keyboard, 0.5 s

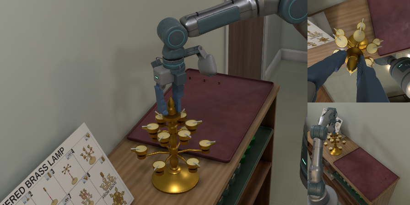R 14 834 1360, -1 100 -1, 86 1 50, 34. Base. Camera 1961, -3 51 86, 100 6 0

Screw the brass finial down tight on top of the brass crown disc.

> a1 s1
